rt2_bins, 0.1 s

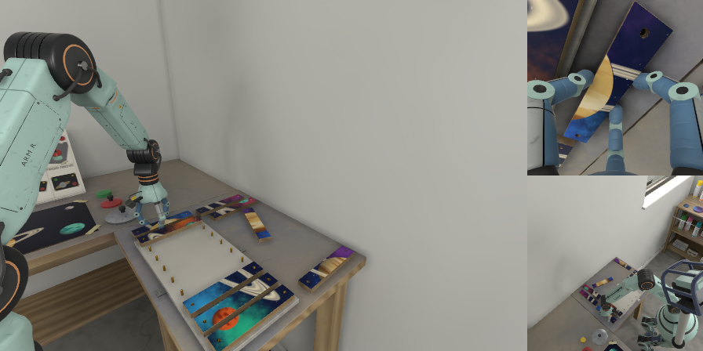R 437 152 15, -1 -2 -100, 41 91 -2, 49, tips 0 -36 147, 25 16 146, -27 17 146. Base. Camera -109 -495 485, 85 38 -37, 41 -91 -1

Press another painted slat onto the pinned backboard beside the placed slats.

0 128 128 128 128 128 128 205 128 128 128 128 128 128 128 128 128 128 128 128
